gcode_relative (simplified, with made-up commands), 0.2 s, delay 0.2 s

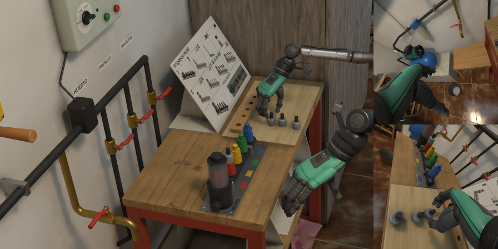R 443 -473 823, 2 0 -100, 84 54 2, 38, tips 15 20 124, 24 73 125, 6 73 125, -10 40 66, -21 39 60. L 428 305 1075, 0 0 -100, -99 -17 0, 96, tips 15 12 123, 21 -106 124, 4 -106 125, -13 -107 122, -28 -104 102. Base. Camera 594 1346 1970, 7 -84 -54, -99 -1 -11

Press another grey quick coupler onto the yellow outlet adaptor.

T1 G91 G1 X0.5 Y-0.1 Z-4.8 A0.0 B0.0 C0.0 S37.7
